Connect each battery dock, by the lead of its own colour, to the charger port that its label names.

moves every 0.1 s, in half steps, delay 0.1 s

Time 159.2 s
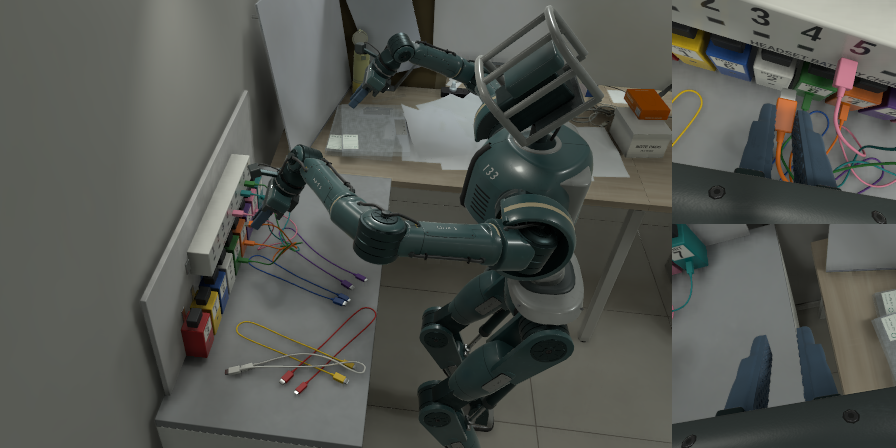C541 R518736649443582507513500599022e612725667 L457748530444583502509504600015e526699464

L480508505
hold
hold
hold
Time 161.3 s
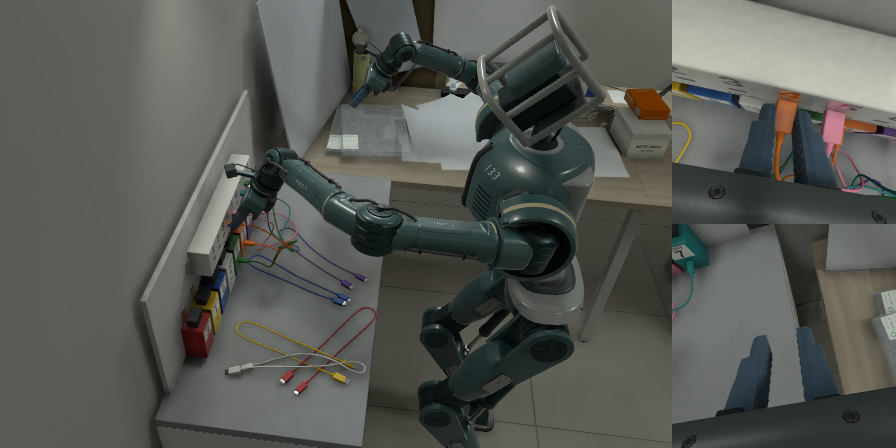C541 R518736649443582507513500599022e613725667 L446750532445583503512504599015e524703473

L488500502
L498500500
L500500500
L500500500501500504510
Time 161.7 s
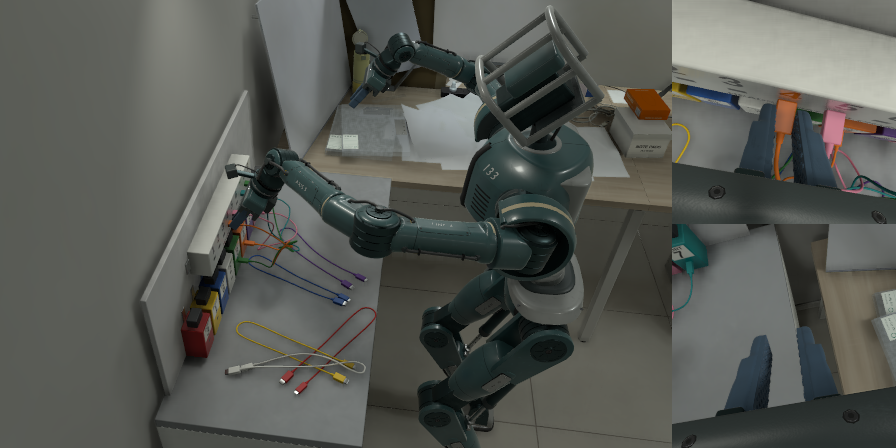C541 R518736649443582507513500599022e612725667 L446750532444582504513504599015e524703471

L498500500500500502507
L500500500
L500500500
hold
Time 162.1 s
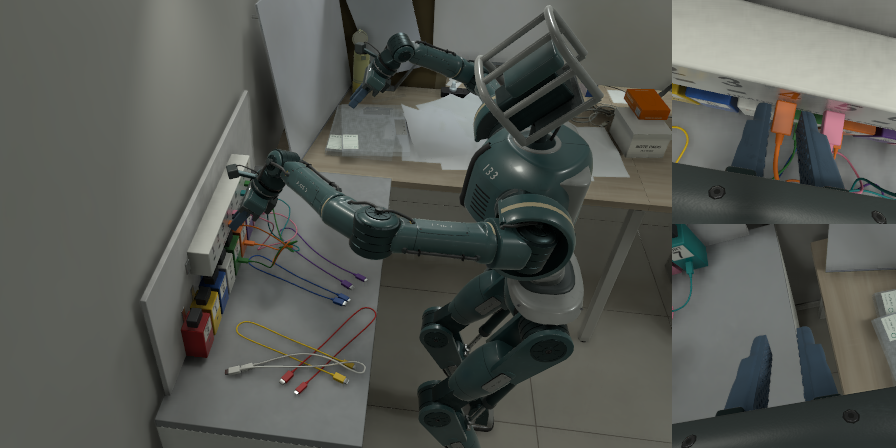C541 R518736649443582507513500599022e612725667 L446750532442582504513504599022e524703471

hold
R502508484500498500509 L512486496
R501516464500496500500 L523472491
R504524439500488500500 L538462467e513470448
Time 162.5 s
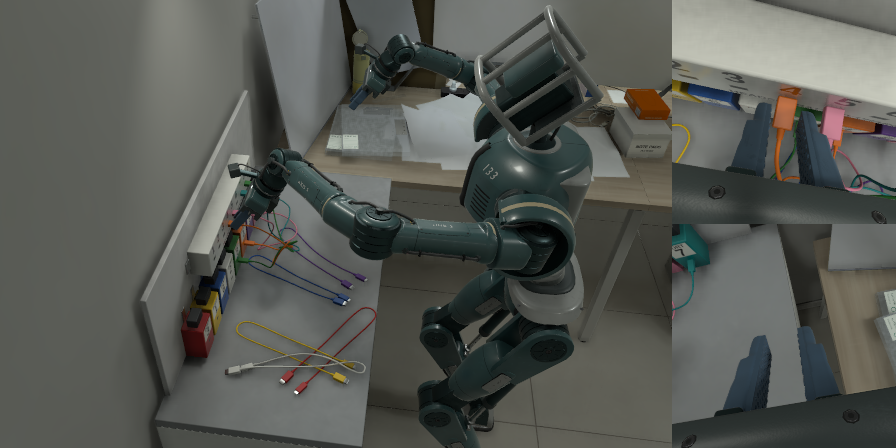C541 R518737647443582507512500599028e613725667 L448748531442582504512504599022e525702470

R504528423500478500500 L547464441e520466425
R504530421500468500500 L550472417
R505528429500464500500 L550482407
R504528435500462498500 L548490401502500500500
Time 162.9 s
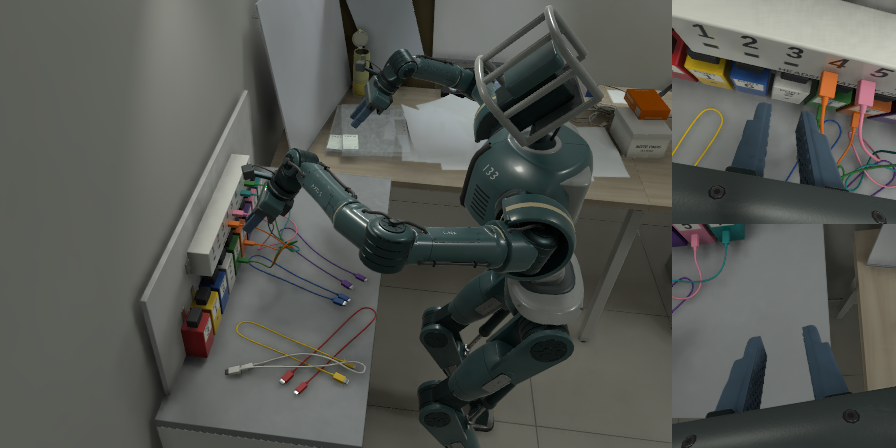C541 R519744630443582495491500600031e610730666 L459742515442581504512504599022e531696450

R502524437500462500500 L545490399
R502524437498462500500 L545492397502500498500e556502406
R504524439498462500500 L545492399e563504411
R504524439500462500500 L547492399e567512415
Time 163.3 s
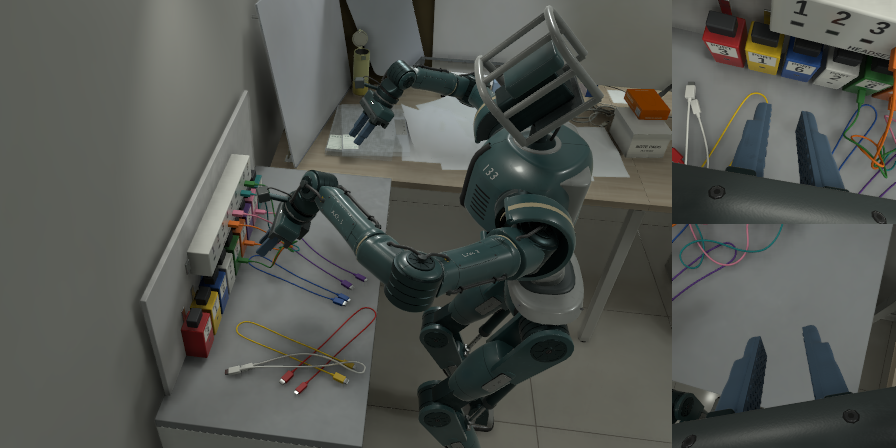C541 R519749616446582479463500593031e607735665 L469740494442581506513502599022e543697429

R504524441500462500500 L545494399e572518420
R504524439500462498500 L545492399502500500500e577520427
R502524439500464498500 L546492401
R502522439500464500500 L545492399
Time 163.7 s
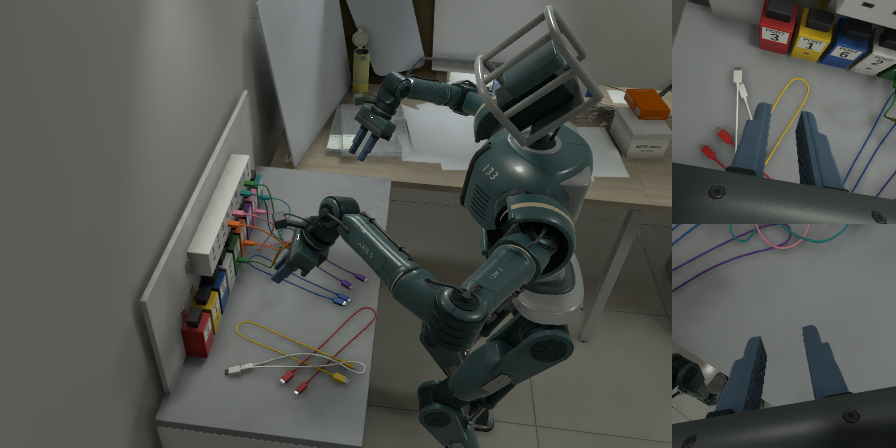C541 R520754603455582465439500580031e600741662 L479738473442581507513501599022e559702413

R504524439498462500500 L545494399500500498500
R504524439498462500500 L544492403
R502524439500462500500 L541494412
R502524439500462500500 L531494429
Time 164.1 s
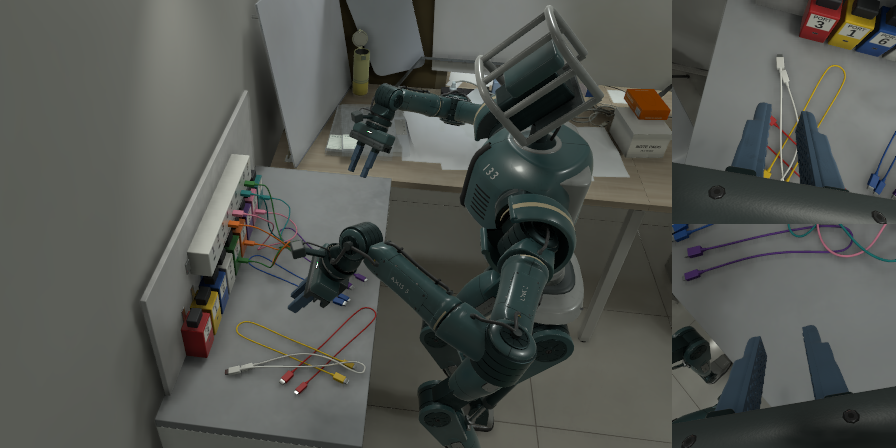C541 R520759592464582455422501562031e595746658 L487737455443582507513500599022e573707405

R502524439500464500500 L522496451
R502524441500464500500 L509498477
R502524441500462500500 L503500494
R502524441500462500500
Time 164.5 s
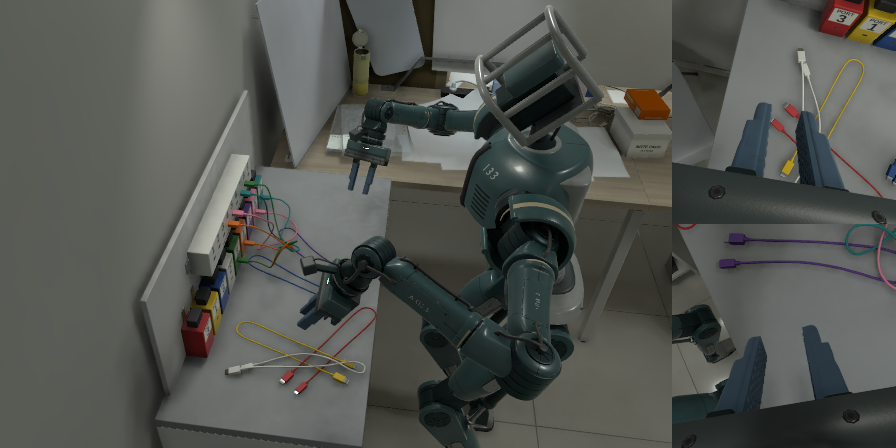C541 R521764579478582447408500538031e586751652 L491736446443582507513500599022e582711402

R504524439500462500500
R504524439500464500500
R502524439500464500500
R502524439500462500500
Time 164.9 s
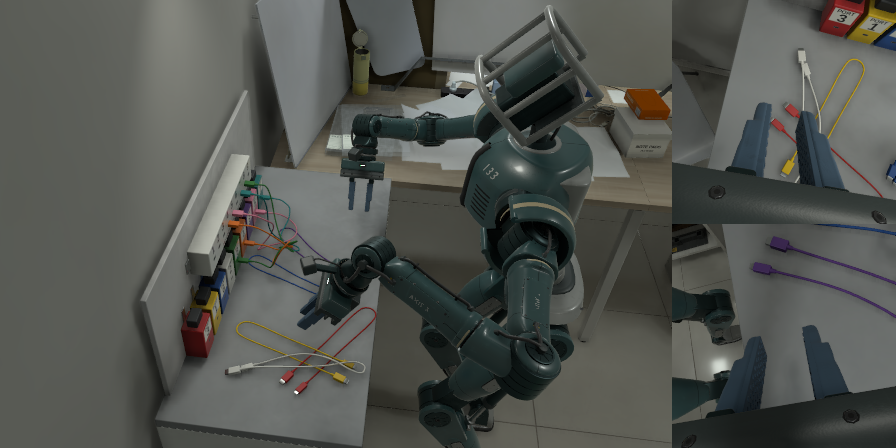C541 R522770564496582443400501508031e575756642 L491736446443582507513501599022e582711402

R502524439498462500500
R502524439500464500500
R504524439500464500500
R504526437500462500500
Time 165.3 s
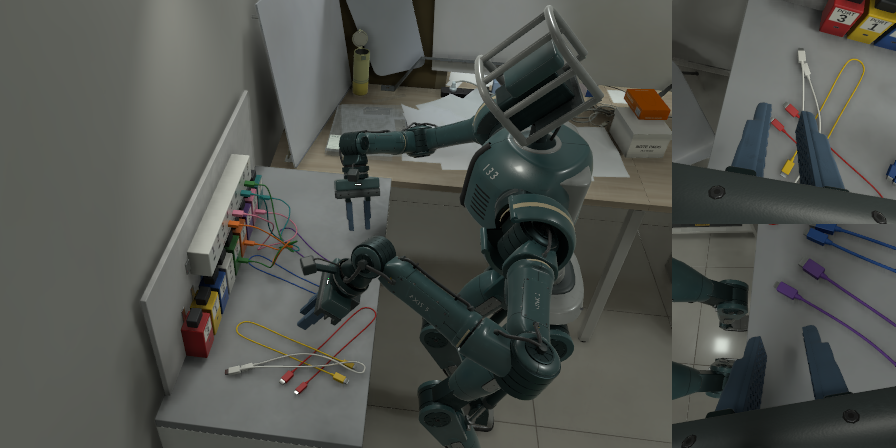C541 R522775552510582444401501483031e568758634 L491736446443582507513501599022e582711402

R504532435500464500500
R502548437500470500500
R502560441500476500500
R501558464500486500500
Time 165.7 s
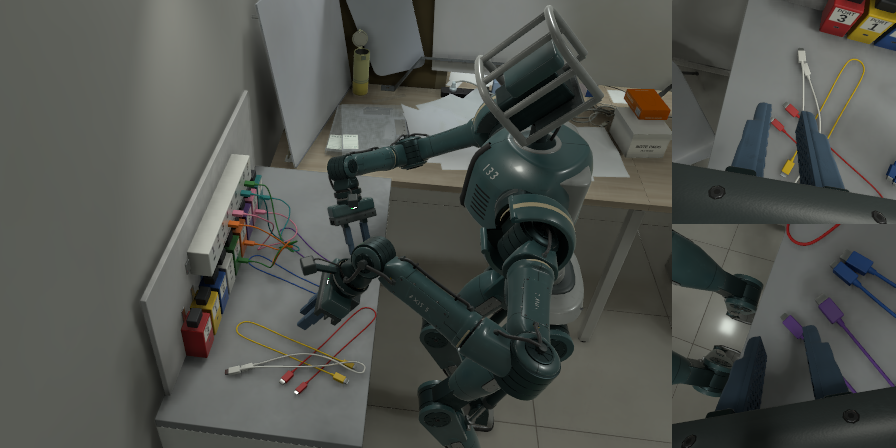C541 R523785537525582448409501458031e560760618 L491736446443582507513501599022e582711402

R500546486
R500526498 L500500500
hold
hold
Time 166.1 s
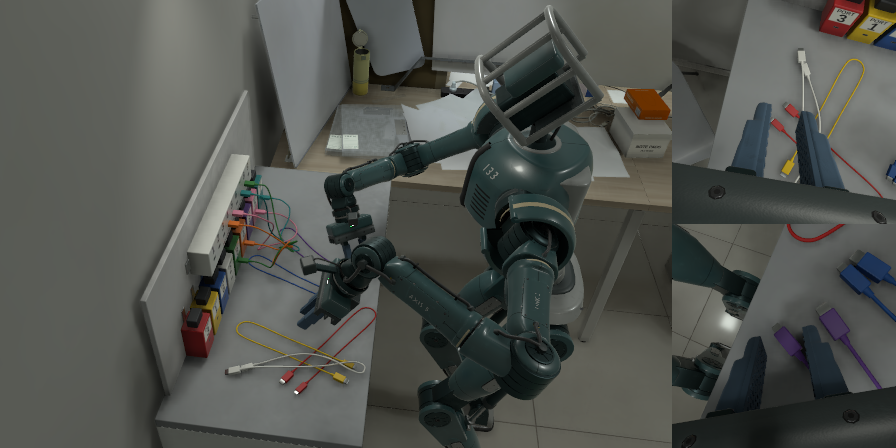C541 R523791535526582449410501456031e560762616 L491736446443582507513501599022e582711402

hold
R502508498498498500500
R503516494498496500500
R503524494
R501524496500498500500
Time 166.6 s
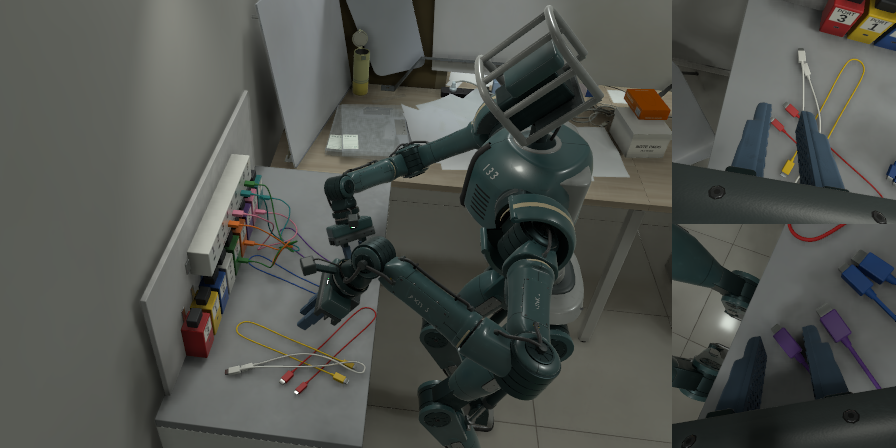C541 R523793535527582449411500455031e561763616 L491736446443582507513501599022e582711402

R500520498
R500516498
hold
hold
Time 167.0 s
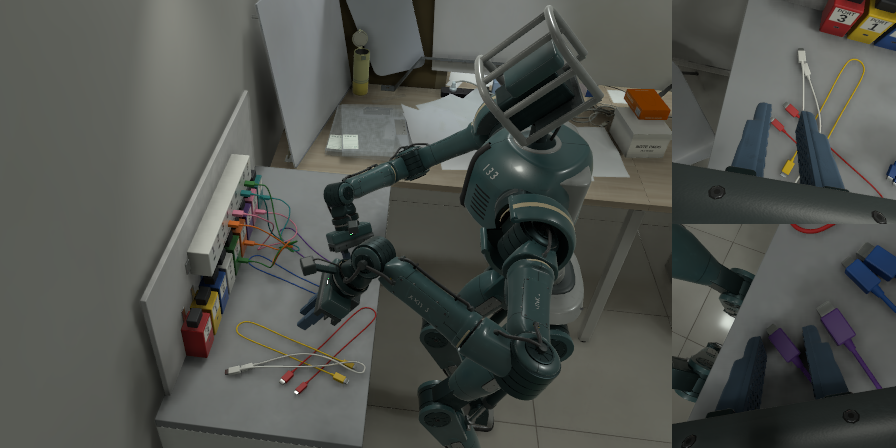C541 R523797534527581449411501454031e561764615 L491736446443582507513501599022e582711402

hold
R500500500500500500469
hold
hold
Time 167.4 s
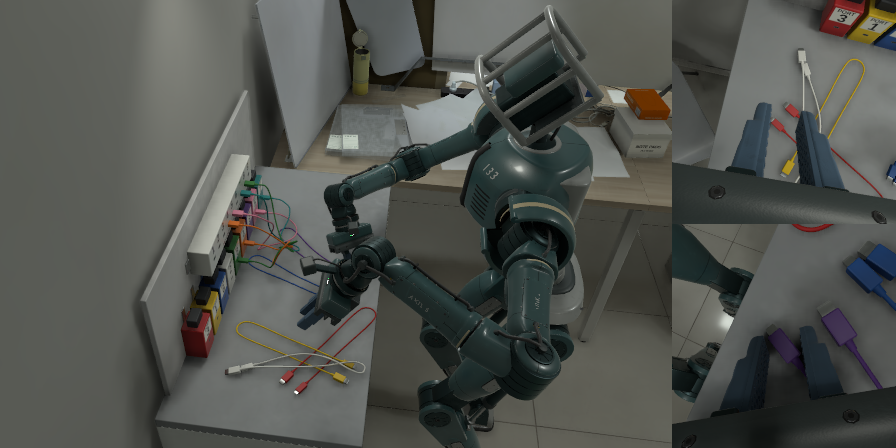C541 R523798534527581449411500454023e562765615 L491736446443582507513501599022e582711402

hold
hold
hold
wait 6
R500484502
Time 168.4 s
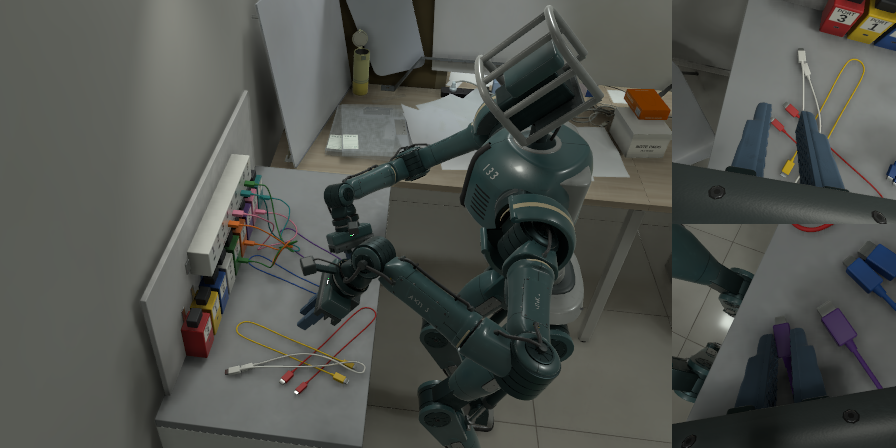C541 R523798534527581449411500454012e562765615 L491736446443582507513501599022e582711402

R499466506500502500500
R494448513500510502500
R490440519500522500500
R485448522500532500500
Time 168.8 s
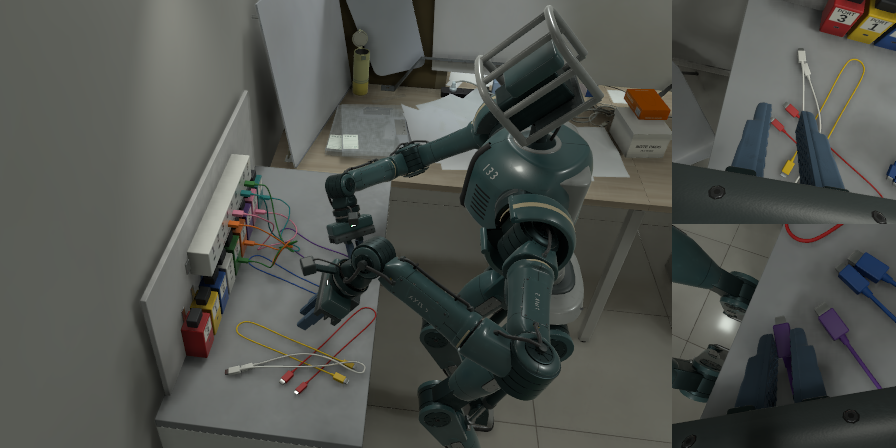C541 R522788537522582447408500461012e561762618 L491736446443582507513501599022e582711402

R483462524500536500500
R483474524500538500500
R481478527500540500500
R479484527500540500500
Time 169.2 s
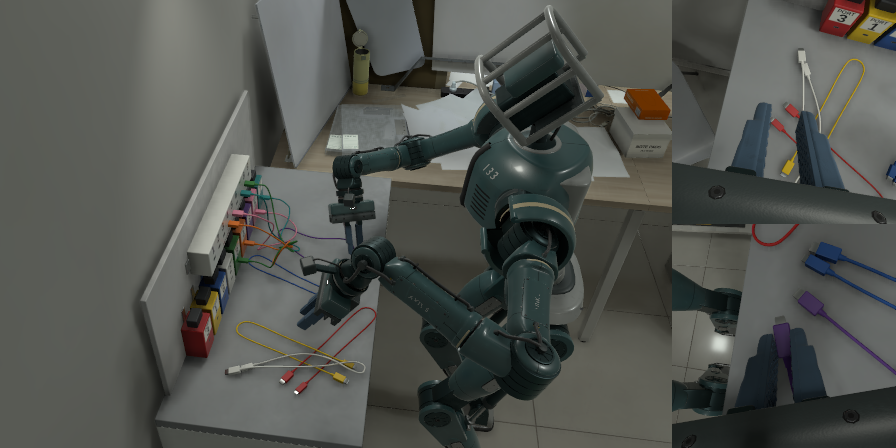C541 R519782541509582443401500484012e563762623 L491736446443582507513501599022e582711402

R476488529500538500500
R476490529500538500500
R478490529500538500500
R478490531500540500500
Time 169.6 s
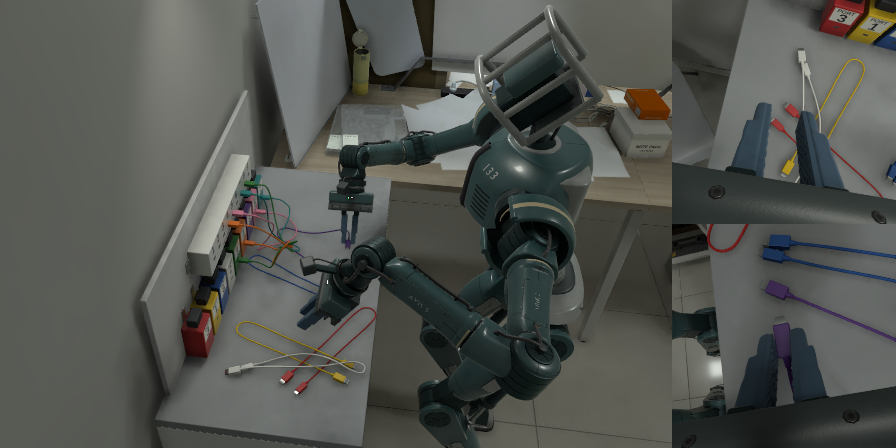C541 R514779548490582443401500517012e568762630 L491736446443582507513501599022e582711402

R476490531500540500500
R476492531500538500500
R476492529500538500500
R476490529500540500500
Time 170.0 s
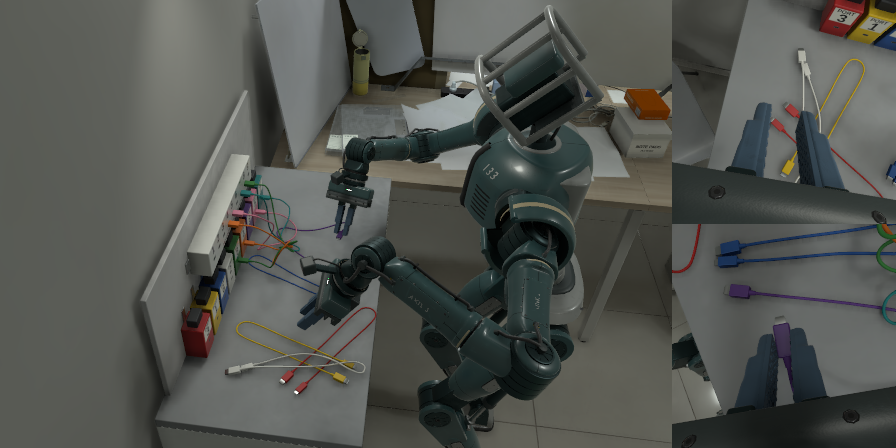C541 R508777555474582448410500545012e571762633 L491736446443582507513501599022e582711402

R476492529500540500500
R476494529500538500500
R473494528502538500500
R471494526502538500500
